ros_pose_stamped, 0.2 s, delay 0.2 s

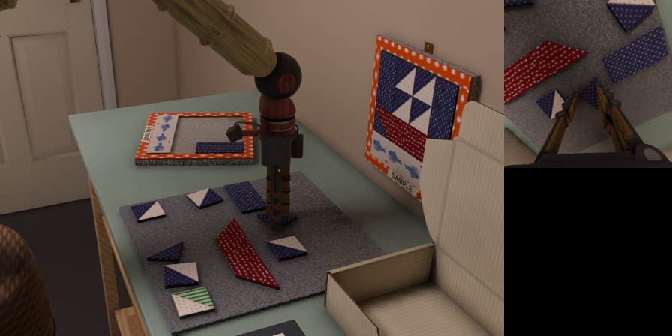R 642 -9 36, 1 -1 -100, 43 90 0, 39. Base. Camera 271 -937 653, 29 84 -46, 95 -32 0
pose: {position: {x: 0.6419, y: -0.0091, z: 0.0360}, orientation: {x: 0.219, y: 0.976, z: -0.003, w: 0.008}}
gripper: {position: 0.0387}
base: {forward: 0.0000, left: 0.0000, turn_left: 0.000}

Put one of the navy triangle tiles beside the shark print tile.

pose: {position: {x: 0.6361, y: 0.0090, z: 0.0829}, orientation: {x: 0.235, y: 0.970, z: 0.014, w: 0.065}}
gripper: {position: 0.0292}
